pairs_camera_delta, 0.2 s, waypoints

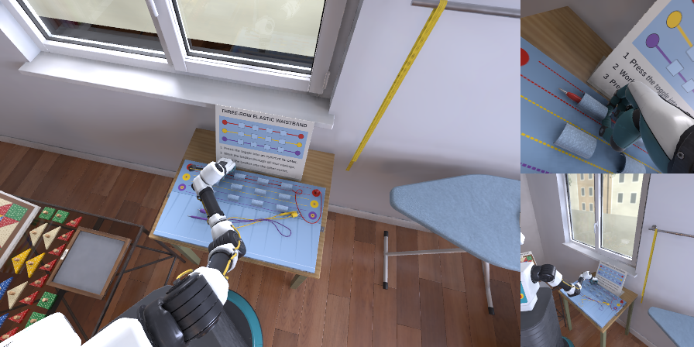R -165 3 1280, 5 49 87, 23 -85 47, 0, tips 18 37 106, 20 52 107, 6 43 73, -10 40 65, -22 39 59. Base. Camera 1118, -1 -48 -88

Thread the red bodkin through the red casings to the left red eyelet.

position x=+2 y=-1 z=-2 rotation rx=+0.1 ry=-0.1 rz=+0.0 grip=+8 thumb thumb_x=-1 thumb_y=-7 thumb_z=+1 index index_x=-2 index_y=+12 index_z=+0 middle middle_x=+1 middle_y=+0 middle_z=+1 ring ring_x=+0 ring_y=+0 ring_z=+1 little little_x=+0 little_y=+0 little_z=+1 | base forward=+0 left=+0 turn_left=+0.0
